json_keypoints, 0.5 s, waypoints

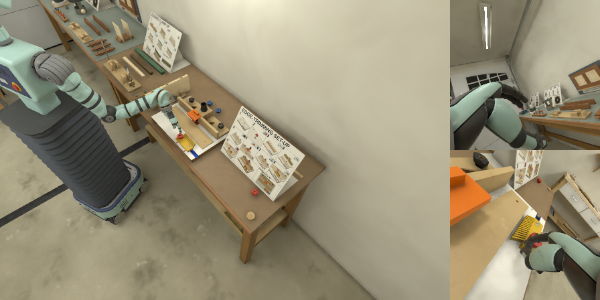R 288 -564 72, 6 12 -99, -50 -86 -13, 0, tips 27 65 79, 24 92 102, 5 34 54. L 253 618 252, 78 14 -61, -46 -54 -71, 60, tips 12 -3 104, 18 -76 105, 4 -76 105. Base. Camera -479 -1295 1182, 54 28 -80, 46 -89 0
{"right": {"points": [280.7, -577.6, 191.1, 293.3, -555.1, 73.5, 283.2, -572.2, 70.9], "thumb": [27.2, 65.4, 79.1], "index": [23.6, 92.2, 102.2], "middle": [4.7, 34.0, 54.0]}, "left": {"points": [159.0, 601.5, 325.3, 234.3, 596.8, 223.7, 271.0, 639.9, 280.6], "thumb": [12.4, -3.0, 104.1], "index": [18.0, -75.7, 105.3], "middle": [3.5, -76.0, 105.4]}, "base": [0.0, 0.0, 0.000]}

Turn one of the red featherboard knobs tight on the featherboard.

{"right": {"points": [253.2, -603.5, 191.3, 266.2, -580.9, 73.7, 255.9, -598.5, 71.0], "thumb": [27.4, 65.5, 79.5], "index": [23.6, 92.1, 102.2], "middle": [4.6, 33.4, 54.2]}, "left": {"points": [159.5, 601.1, 325.2, 234.8, 596.4, 223.6, 271.6, 639.7, 280.8], "thumb": [12.5, -2.5, 103.9], "index": [18.0, -76.0, 105.5], "middle": [3.5, -76.7, 105.4]}}
